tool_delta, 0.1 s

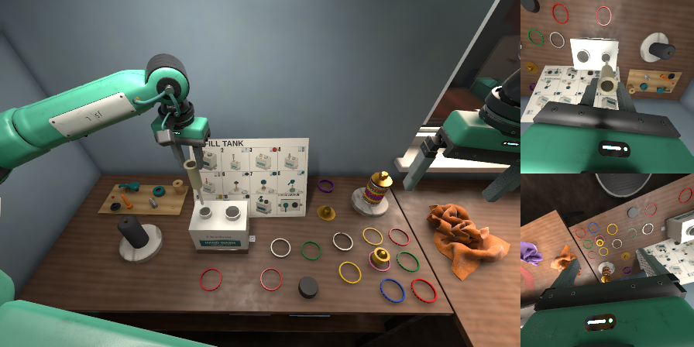R 304 276 242, 0 100 0, -98 0 19, 110. L -172 385 420, -1 100 1, -99 -1 14, 36. Base. Camera 749, 0 71 70, 100 0 0

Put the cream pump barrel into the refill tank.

R500500500500500500500 L506493509501501504497 B500500500
